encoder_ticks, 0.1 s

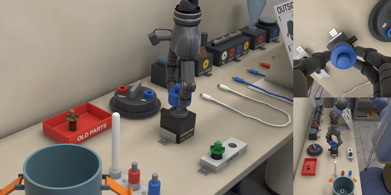R joints 134 9 -112 119 -56 30 -118, 550 114 117, 0 0 -100, 76 -65 0, 44, tips 0 -33 176, 15 34 178, -15 33 178. Torso joints 468. Camera -43 921 616, 58 -67 -46, -74 -67 4
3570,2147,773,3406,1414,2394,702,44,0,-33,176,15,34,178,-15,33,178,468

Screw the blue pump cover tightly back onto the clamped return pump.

3568,2146,773,3407,1414,2391,705,29,0,-5,165,15,11,171,-15,9,171,468
